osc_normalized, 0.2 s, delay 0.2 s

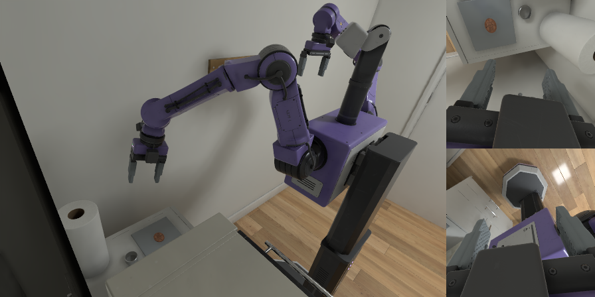R 300 -150 554, 0 0 -100, -42 -91 0, 94. L 361 593 297, 4 23 -97, 30 92 23, 67. Camera -217 851 787, 60 -61 -52, -67 -74 9

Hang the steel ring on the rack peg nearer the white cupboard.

[0.000, 0.000, 0.000, 0.000, 0.000, 0.000, -1.00, -0.055, 0.093, -0.246, 0.065, 0.160, -0.553, -0.34]
